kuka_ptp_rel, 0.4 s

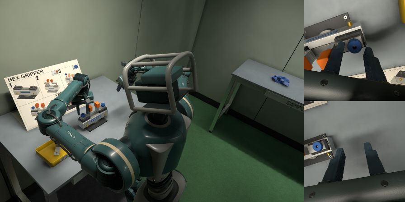R joints 104 67 -89 122 -99 88 63, 451 -283 198, 42 -6 -91, -14 -99 0, 35. L joints 92 5 -87 70 -89 93 -148, 501 -33 123, 0 -1 -100, 55 83 -1, 35. Torso joints 384. Base. Camera -244 567 916, 39 -71 -58, -80 -57 16

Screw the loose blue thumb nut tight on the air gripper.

L: PTP_REL {A1 3.25, A2 -0.49, A3 1.99, A4 -1.32, A5 2.17, A6 3.23, A7 -0.43}
